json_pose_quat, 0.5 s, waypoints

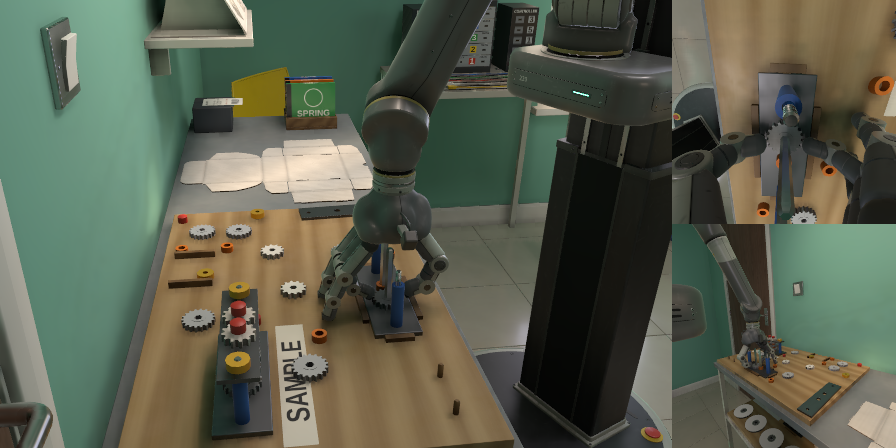R 522 85 40, 0 0 -100, 91 -40 0, 42, tips 0 -33 158, 30 95 176, 0 32 161, -30 96 176. Base. Camera 1016 761 555, -46 -78 -43, -86 51 0
{"arm": {"position": [0.522, 0.085, 0.040], "rotation": [0.001, -0.838, -0.545, 0.000], "gripper": 0.042, "thumb": [0.000, -0.033, 0.158], "index": [0.030, 0.095, 0.176], "middle": [0.000, 0.032, 0.161], "ring": [-0.030, 0.096, 0.176]}, "base": [0.000, 0.000, 0.000]}

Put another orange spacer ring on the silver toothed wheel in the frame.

{"arm": {"position": [0.534, 0.060, 0.123], "rotation": [0.001, -0.837, -0.547, 0.001], "gripper": 0.046, "thumb": [0.000, -0.035, 0.159], "index": [0.030, 0.122, 0.159], "middle": [0.000, 0.034, 0.161], "ring": [-0.030, 0.121, 0.160]}}
